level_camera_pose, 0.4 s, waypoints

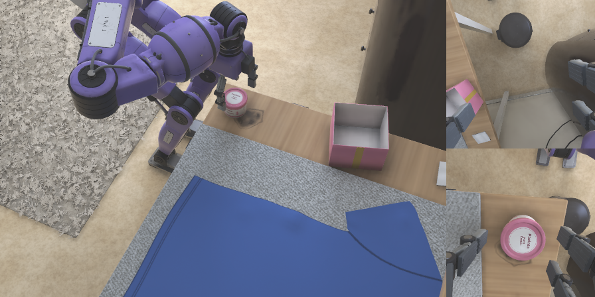R -40 1069 900, 0 100 0, 54 0 84, 94. L 295 814 1074, 0 100 0, 42 0 91, 128. Camera 1141, -5 83 56, 100 6 0
R490767475500600500554500584094 L574704518500600500542500591128

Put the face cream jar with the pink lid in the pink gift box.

R490773475500600500554500584094 L574704519
